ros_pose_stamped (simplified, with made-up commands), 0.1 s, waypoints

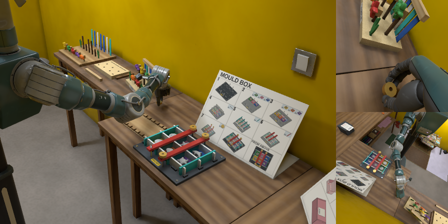R 737 -67 35, 0 1 -100, 85 52 0, 22, tips 15 29 124, 24 65 125, 6 65 126, -10 41 58, -21 41 52. Base. Camera -449 -973 833, 70 50 -50, 59 -81 2
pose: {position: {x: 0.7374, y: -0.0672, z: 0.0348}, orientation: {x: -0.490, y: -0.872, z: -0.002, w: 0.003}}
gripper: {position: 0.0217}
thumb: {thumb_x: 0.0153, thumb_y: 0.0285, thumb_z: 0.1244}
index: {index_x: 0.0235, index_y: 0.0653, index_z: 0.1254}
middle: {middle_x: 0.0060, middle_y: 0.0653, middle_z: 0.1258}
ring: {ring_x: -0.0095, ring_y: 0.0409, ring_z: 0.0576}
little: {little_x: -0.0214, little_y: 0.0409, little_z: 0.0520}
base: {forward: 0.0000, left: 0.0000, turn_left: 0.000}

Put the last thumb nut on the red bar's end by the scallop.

pose: {position: {x: 0.6711, y: -0.1125, z: 0.0547}, orientation: {x: -0.414, y: -0.910, z: -0.002, w: 0.003}}
gripper: {position: 0.0080}
thumb: {thumb_x: 0.0163, thumb_y: 0.0476, thumb_z: 0.1189}
index: {index_x: 0.0225, index_y: 0.0568, index_z: 0.1229}
middle: {middle_x: 0.0063, middle_y: 0.0566, middle_z: 0.1227}
ring: {ring_x: -0.0096, ring_y: 0.0410, ring_z: 0.0575}
little: {little_x: -0.0211, little_y: 0.0409, little_z: 0.0519}
base: {forward: 0.0001, left: -0.0001, turn_left: -0.001}
